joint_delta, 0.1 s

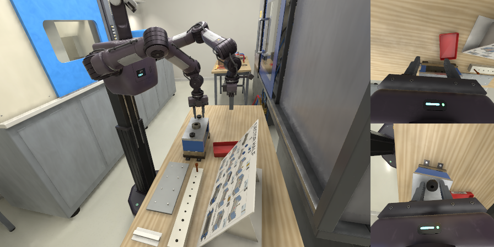R joints 107 -12 -122 89 -55 17 70, 399 99 147, 0 0 -100, 86 51 0, 37. L joints 107 14 -118 69 -73 24 -21, 589 106 238, 0 0 -100, 25 -97 0, 62. Torso joints 856. Base. Camera 806 -739 624, -45 75 -49, 88 47 -10

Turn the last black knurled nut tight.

R500500498500502500230500 L499500500499500500500500 B500500500
